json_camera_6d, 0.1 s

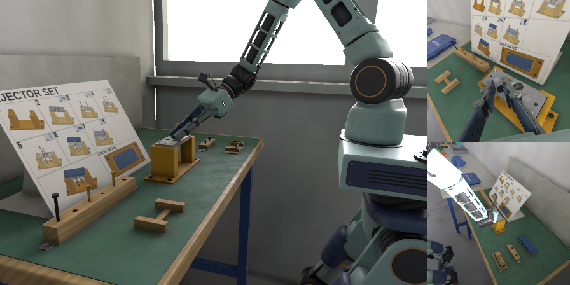R -104 -29 947, -71 65 -27, -53 -24 81, 20. Base. Camera 346, 2 -96 -26
{"arm": {"position": [-0.104, -0.029, 0.947], "rotation": [-0.460, -0.721, -0.518, -0.533, -0.242, 0.811], "gripper": 0.020}, "base": [0.000, 0.000, 0.000]}

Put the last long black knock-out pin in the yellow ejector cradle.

{"arm": {"position": [-0.106, -0.038, 0.939], "rotation": [-0.457, -0.720, -0.522, -0.540, -0.241, 0.806], "gripper": 0.020}, "base": [0.000, 0.000, 0.000]}
